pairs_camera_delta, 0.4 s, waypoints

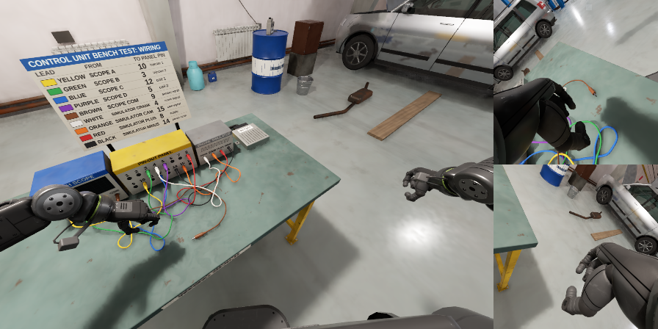R 461 78 504, -5 67 74, 42 -66 63, 13, tips 14 21 90, 14 58 92, 5 36 62, -8 34 55, -17 33 50. L -287 182 491, 2 73 68, -91 30 -30, 13, tips 14 -21 90, 14 -57 91, 5 -36 62, -9 -34 56, -18 -33 50. Base. Head -5 46. Camera 605, 0 -69 -72

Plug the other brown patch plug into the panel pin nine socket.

R: position x=+0 y=+0 z=+1 rotation rx=-0.1 ry=+0.1 rz=+0.1 grip=+1 thumb thumb_x=+0 thumb_y=-1 thumb_z=+0 index index_x=+0 index_y=+0 index_z=+0 middle middle_x=+0 middle_y=+0 middle_z=+0 little little_x=+0 little_y=+0 little_z=-1 | L: position x=+100 y=+23 z=+27 rotation rx=-0.4 ry=+30.5 rz=+31.2 thumb thumb_x=+0 thumb_y=+0 thumb_z=+0 index index_x=+0 index_y=+0 index_z=+0 middle middle_x=+0 middle_y=+0 middle_z=+0 ring ring_x=+0 ring_y=+0 ring_z=+0 little little_x=+0 little_y=+0 little_z=+0 | base forward=+0 left=+0 turn_left=+0.0 | head pan=+0.1 tilt=+0.0
